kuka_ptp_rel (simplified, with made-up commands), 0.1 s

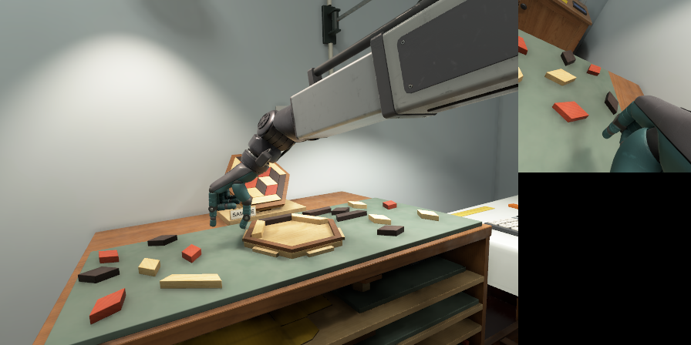R joints 3 80 149 35 -56 -61, 744 61 897, 4 4 -100, 72 70 5, 31, tips 15 12 122, 15 81 123, 7 36 82, -9 30 74, -18 32 67. Torso joints 700. Base. Camera 223 323 1077, 82 -56 -13, -57 -82 -6

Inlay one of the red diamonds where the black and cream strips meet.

PTP_REL {A1 -1.93, A2 -0.10, A3 -1.1, A4 -1.44, A5 1.66, A6 3.12}
GRIP(31.5)
SET_ring({ring_x 0.4, ring_y 0.7, ring_z 2.1})
SET_little({little_x -0.6, little_y 0.7, little_z 1.1})
